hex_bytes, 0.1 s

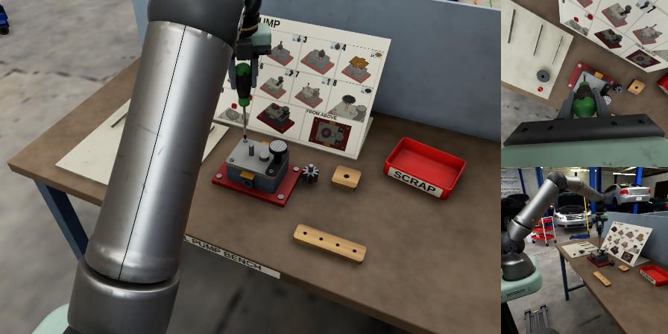R -22 498 767, 0 100 0, 99 0 12, 33. Camera 741, -1 70 71, 100 1 0

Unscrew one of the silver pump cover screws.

8047F6829800800800FFF
